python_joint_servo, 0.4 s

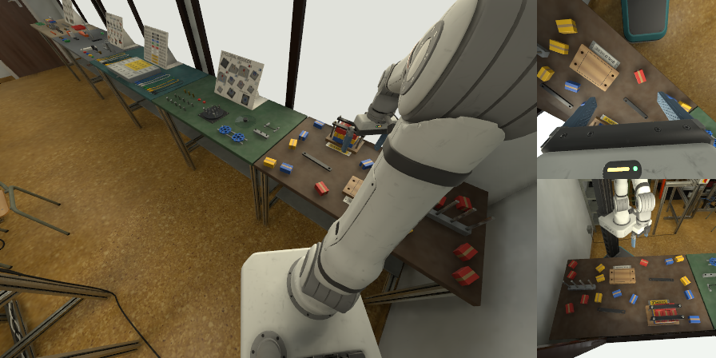R joints 30 8 110 0 61 -30, 437 -222 310, 0 0 -100, 0 100 0, 110. Torso joints 568. Base. Camera -4 144 742, 61 -5 -79, -9 -100 0
arm.servo_j([0.532, 0.148, 1.928, 0.000, 1.065, -0.531])
arm.gripper.move(0.110)
torso.move(0.568)
base.move(0.000, 0.000, 0.000)

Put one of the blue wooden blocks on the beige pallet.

arm.servo_j([0.536, 0.153, 1.921, 0.001, 1.067, -0.527])
base.move(0.080, -0.005, -0.206)
